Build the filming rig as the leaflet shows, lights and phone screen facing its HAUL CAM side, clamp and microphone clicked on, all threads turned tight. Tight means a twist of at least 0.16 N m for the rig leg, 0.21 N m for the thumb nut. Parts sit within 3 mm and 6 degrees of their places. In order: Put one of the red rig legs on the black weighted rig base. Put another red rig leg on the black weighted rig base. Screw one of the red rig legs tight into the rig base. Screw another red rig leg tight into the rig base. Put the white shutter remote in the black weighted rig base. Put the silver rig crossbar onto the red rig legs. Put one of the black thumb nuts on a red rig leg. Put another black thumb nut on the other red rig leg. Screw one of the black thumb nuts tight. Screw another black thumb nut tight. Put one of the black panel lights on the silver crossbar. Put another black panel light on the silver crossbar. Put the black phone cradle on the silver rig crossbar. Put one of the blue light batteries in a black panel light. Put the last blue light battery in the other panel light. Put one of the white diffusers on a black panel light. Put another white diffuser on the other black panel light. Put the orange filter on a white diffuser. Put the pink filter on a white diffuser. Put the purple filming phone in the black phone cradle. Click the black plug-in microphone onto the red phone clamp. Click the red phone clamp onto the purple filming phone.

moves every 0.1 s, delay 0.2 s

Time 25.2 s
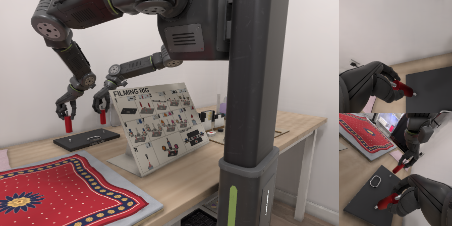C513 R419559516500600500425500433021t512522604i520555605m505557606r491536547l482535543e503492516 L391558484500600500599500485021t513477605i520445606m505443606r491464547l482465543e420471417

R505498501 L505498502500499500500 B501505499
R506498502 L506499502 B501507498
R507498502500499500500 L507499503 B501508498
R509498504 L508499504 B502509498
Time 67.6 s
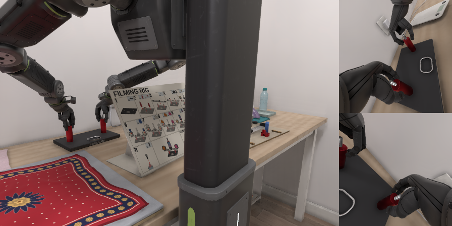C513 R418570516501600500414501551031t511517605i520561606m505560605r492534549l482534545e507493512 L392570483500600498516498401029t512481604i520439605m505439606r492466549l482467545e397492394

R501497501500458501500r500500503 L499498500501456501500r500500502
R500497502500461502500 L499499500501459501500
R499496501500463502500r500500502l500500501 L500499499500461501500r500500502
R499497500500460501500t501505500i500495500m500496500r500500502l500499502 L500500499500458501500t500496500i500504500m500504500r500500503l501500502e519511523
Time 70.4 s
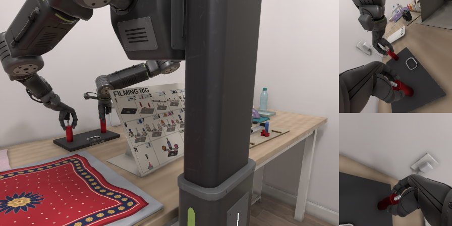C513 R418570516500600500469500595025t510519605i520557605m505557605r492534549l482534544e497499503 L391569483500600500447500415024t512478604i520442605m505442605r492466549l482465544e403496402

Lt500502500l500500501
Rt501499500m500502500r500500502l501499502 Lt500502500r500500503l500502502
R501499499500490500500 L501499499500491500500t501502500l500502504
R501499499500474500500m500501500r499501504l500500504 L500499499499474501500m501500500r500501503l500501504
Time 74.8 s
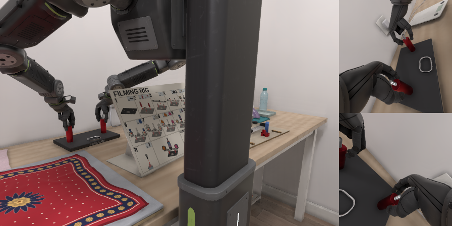C513 R418570516500600500414500551031t511517605i520561605m505560605r492533549l482534544e507493512 L392570483500600498515498401031t512481605i520438606m505438606r492467549l482467544e397493393

R501498501500458501500t501500500r499501503l500500503 L499498500501456502500i500501500l500500501
R499497503501462502500 L499499500501460501500r500500502l500500501
R498496502500464502500r500500503 L500500499500462501500l501500501
R500497500500461501500t500505500i500496500m500497500l500500501e497531484 L501500499500460501500t501496500i500506500m501504500r500499503l501500504e518511523
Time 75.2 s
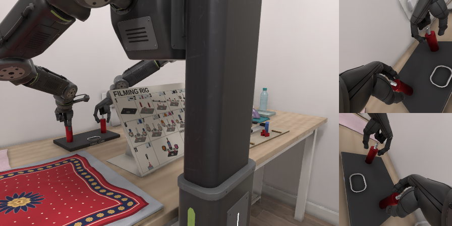C513 R419570516501600499400501503031t512517605i520561605m505561605r492534553l482533549e504486514 L391569483500600499561499421031t512482605i520439606m505439606r492467552l482467546e402500394

R501498499500451500500t500506500i500494500m500496501 L501499499499451501500t501495500i500507500m501505500
R502499498499447501500t500506500i500494500m500496501 L501499499499447501500t500495500i499507500m500506500
R502499497498459502500i500497500m500495500 L501500498499459500500t500496500i499502499m500506500
R501499496499484502500t500503499m500499499 L501500498499484500500t501496499i499504499m500502499
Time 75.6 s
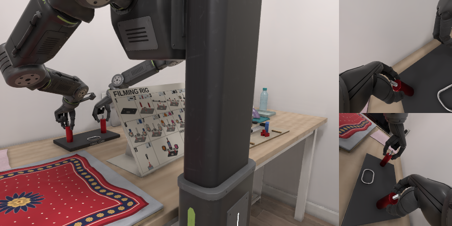C513 R418569517502600501410502457024t512521605i520558606m505558606r492534555l482533550e500494507 L391569484500600500591500459023t513479605i521443606m506442606r492466555l482467550e408504402

R501500498501518500500t501507498i499494498m500498498r500500498l501500499 L502500497499518500500t502491498i499505499m500503498r499500498l500500498e490497490
R501499498502542499500t501509497l501500498 L502500497500542500500t502490498i499506499
R502498498500550500500m500498499r500500497e531482526 L501499497500550500500i499506498r500500498
R502498497499548502500l500500498 L501500498500547500500t500492498i499507498m500504498r500500498l501500498
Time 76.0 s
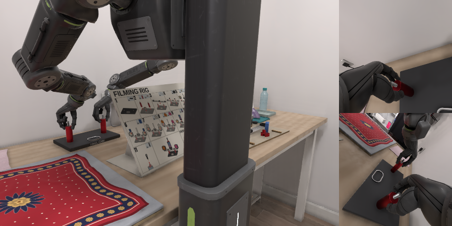C513 R418570517501600500416501446021t512522604i520557606m505555604r492534554l482533549e501495508 L391569484500600499596500471021t513478605i520444606m506443605r492466554l482467549e408504402

R501498497499543502500i499494499r500500498l500500498e506476514 L501500498500543500500t499493498r500500498
R502499496499541501500r500500498 L501500498500543499500r500500498l501500498
R501499496499543501500r500500498l500500498 L501499498500545499500e484480491
R500498496500545501500 L501500498500546499500r500500498l500500498
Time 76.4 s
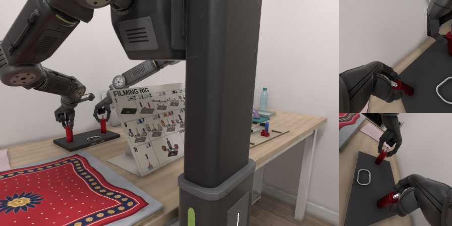C513 R419570517501600500400501497020t511523604i520557605m505555604r492534551l482533547e506487514 L391569484499600499567500426021t513477604i520444606m505443605r492466552l483467547e401500394

R500498498500547501500t505508499r500500498l500501498 L501499498500547499500
R500498498501548501500 L501499498500546499500
R500498498501548501500 L500499498501546499500t502493498m500505499r500499498l500499499
R499498498501550501500t506509498m500497499r499501499l500501499 L499499499501548499500
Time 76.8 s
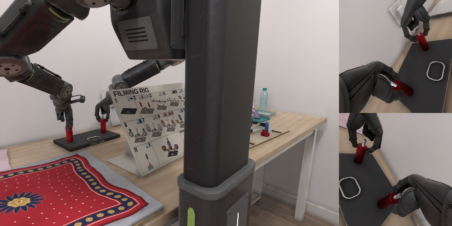C513 R419570517501600499414501551020t510523604i520556606m505555604r492534549l482534544e507493511 L392569484500600498515498401021t511477604i520444606m505442605r492466550l482467545e397493393

R499498498501552500500e472515477 L499499499501551499500
R499498498500550500500t504506499i499497499m500499500 L501498499502549499500t501495499i499504499m500503499
R499498498500535499500t500502500i500499500m500501500r501499500l500499500 L502499499502535498500t499499500i500501500m500500499
Rt499500500i500501500 Lt497500500i500499500m500498500r500500501
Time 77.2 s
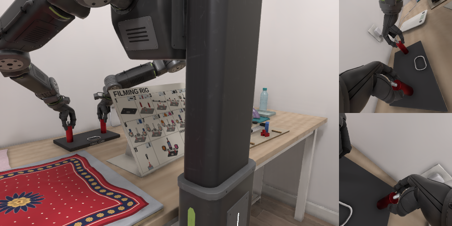C513 R419570517500600499449500586021t511522605i520556606m505554604r491534548l482535543e501499505 L391569484499600497468497405021t513477604i520444606m505443605r492465548l482466544e401495399

Rt501500500i500502500m500502500 Lt497501500i500499500m500498500
Rt501499500i500503500m500502500 Lt498502500i500498500m500497501
R502500499t501498500i500504500m500503500 Li500498500m500497500
Rt500497500i500504500m500503500 L501498499t500503500i500497500
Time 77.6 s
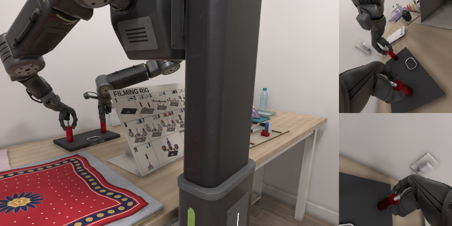C513 R418569516500600499469501595024t510520605i520557605m505557605r492533548l482534543e498500503 L391569483500600499447499415024t512479604i520442606m505441605r492466549l482466544e403496403

Rt501498500r500500502l500500501 Li500497500m500499500r500500502l500501503
Rt502499500r499501504l500500503 Lt501502500
Re495492502 Li500499499
Rr500499503l501499504e490483505 Lr500500502l500500501
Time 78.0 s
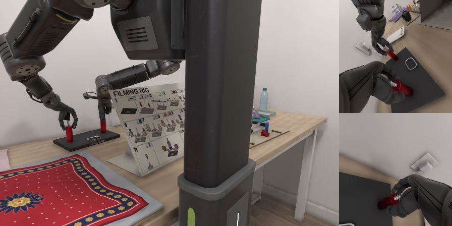C513 R418570516500600499469501595031t511517605i520561605m505560605r492533550l482534545e498500503 L391569483500600499447499415030t512481604i520439606m505438605r492466550l482467546e403496403

Rm500501501r500500502e486474507 Ll500500501
Rr500500502e483471507 Ll500500501
R501499500500500500500l500500502e482469505 Lr500500502l500500501
Rr500500502e480469502 Ll500500501
